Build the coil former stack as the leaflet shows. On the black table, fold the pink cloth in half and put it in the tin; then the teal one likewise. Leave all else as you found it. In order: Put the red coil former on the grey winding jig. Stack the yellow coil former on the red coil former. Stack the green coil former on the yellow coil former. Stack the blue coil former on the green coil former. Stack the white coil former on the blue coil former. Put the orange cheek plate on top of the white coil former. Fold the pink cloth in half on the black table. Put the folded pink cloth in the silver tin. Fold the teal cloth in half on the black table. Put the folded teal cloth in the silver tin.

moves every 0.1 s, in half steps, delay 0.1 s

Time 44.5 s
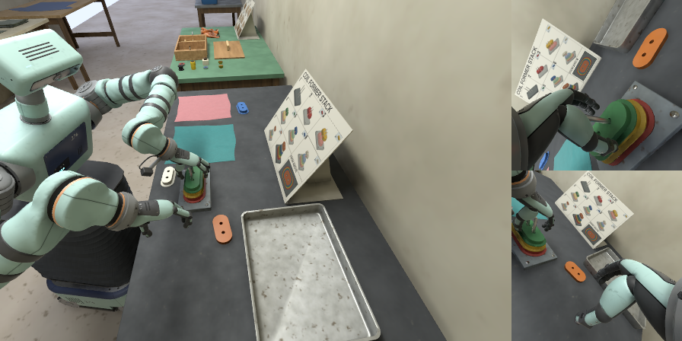C543 R452609324497599513592498540064t513501604i518577606m503578605e374597277 L453628387498598520401501484058t513496604i518425605m503426605e424579448

L517492594
L521500604496498501500t500499500i500499500e503518602
L521504604496498501500t500494500i500502500m500502500
L522504606t500498500i500501500m500501500
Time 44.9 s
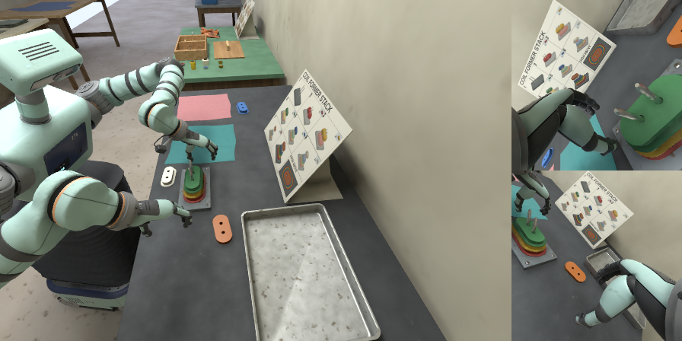C543 R452609324497599513592498540064t513501604i518577606m503578605e374597277 L457626407498599516402501483057t513496604i518425606m503426605e425579467

L522504606498498498500t500497500i500502500
L519504604496498499500t500501500
L519504604496498501500
L522504606496498501500
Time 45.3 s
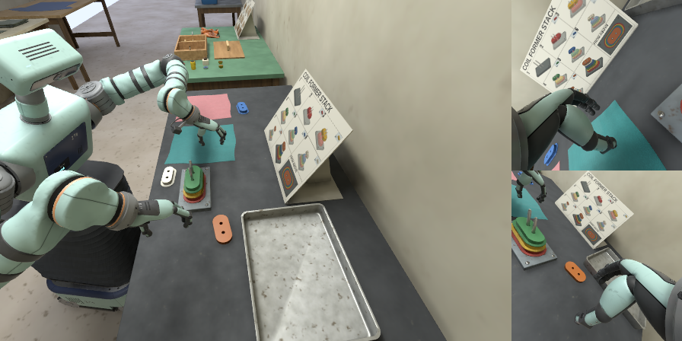C543 R452609324497599513592498540064t513501604i518577606m503578605e374597277 L462627430499599513402501482053t513493604i518427605m503427605e420583490

L522504606t500501500
L521502604498498498500
L521502604496498499500
L519504604496498499500
